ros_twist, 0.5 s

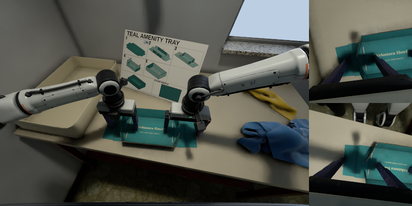R 401 -119 15, 0 2 -100, 11 99 2, 128. L 427 138 14, 0 0 -100, -10 -99 0, 100. Base. Head 0 50. Camera 145 0 520, 64 0 -77, 0 -100 0

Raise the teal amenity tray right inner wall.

right_twist: {linear: {x: -0.001, y: -0.011, z: -0.006}, angular: {x: 0.00, y: 0.00, z: 0.00}}
right_gripper: {position: 0.128}
left_twist: {linear: {x: 0.000, y: 0.000, z: 0.000}, angular: {x: 0.00, y: 0.00, z: 0.00}}
left_gripper: {position: 0.100}
cmd_vel: {linear: {x: 0.000, y: 0.000}, angular: {z: 0.000}}
head: {pan: 0.00, tilt: 0.00}
